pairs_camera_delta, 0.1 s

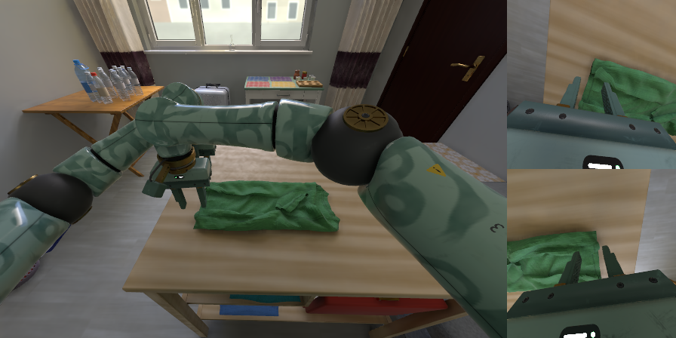R -151 84 426, 0 78 62, -100 6 -7, 40. L -163 9 527, 0 78 63, 100 -5 6, 40. Base. Head 0 39. Camera 424, 0 -78 -63

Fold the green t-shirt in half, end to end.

R: position x=-4 y=+5 z=+3 rotation rx=+0.0 ry=+3.5 rz=+2.8 | L: position x=+0 y=+1 z=+3 rotation rx=+0.0 ry=+2.7 rz=+2.2 | base forward=+0 left=+0 turn_left=+0.0
